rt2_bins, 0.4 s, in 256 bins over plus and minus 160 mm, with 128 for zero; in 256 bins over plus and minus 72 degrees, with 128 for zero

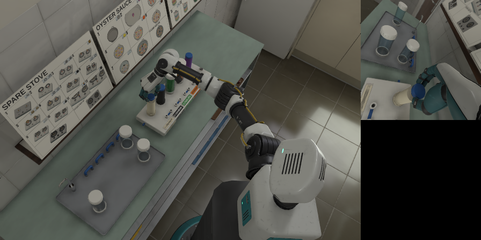R 413 -604 186, 0 0 -100, 81 59 0, 32, tips 15 24 124, 24 70 125, 7 71 125, -10 43 56, -22 42 51. Base. Camera 342 289 1485, -5 -51 -86, -100 -3 8

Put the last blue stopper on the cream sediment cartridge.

0 127 127 119 127 128 127 209 128 128 128 128 128 128 128 128 128 128 128 128 128 128 128 128 128 128
